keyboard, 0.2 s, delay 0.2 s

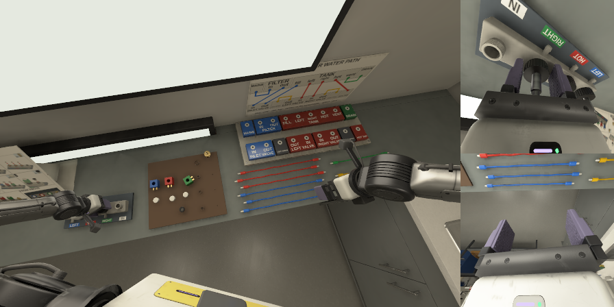R 307 506 93, -4 100 8, 94 1 33, 94. L -553 776 50, 1 100 0, -85 0 -52, 48. Base. Head 12 69. Camera 837, 0 93 36, 100 0 0

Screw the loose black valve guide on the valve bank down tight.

L> q24
